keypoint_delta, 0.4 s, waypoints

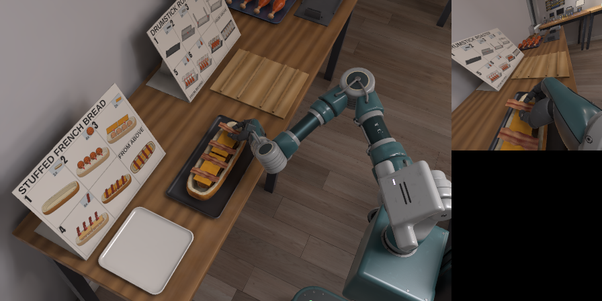R 54 1126 872, -72 58 37, 45 -1 89, 8, tips 15 31 124, 15 62 125, 6 45 63, -11 43 56, -22 42 51. Base. Camera 1212, 2 82 58, 100 -3 0

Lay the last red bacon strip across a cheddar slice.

R499513501504500507497500493t501510498i501491498m500500500r500500500l500500500
